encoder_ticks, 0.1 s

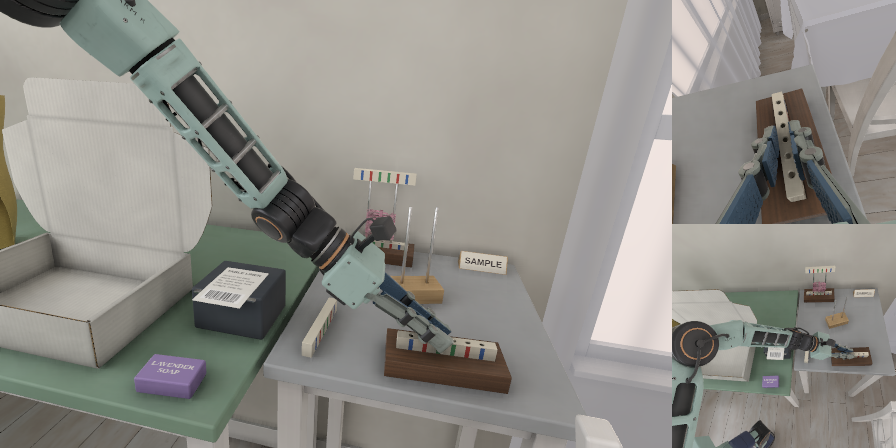R joints -42 69 -32 89 -63 27 -43, 689 12 57, 56 -59 -58, -73 -69 -1, 15. Torso joints 386. Camera 262 -271 389, 59 73 -34, 79 -62 5
1574,2835,1687,3055,1329,2352,1561,15,386

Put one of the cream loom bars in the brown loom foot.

1575,2844,1688,3050,1329,2351,1566,8,386
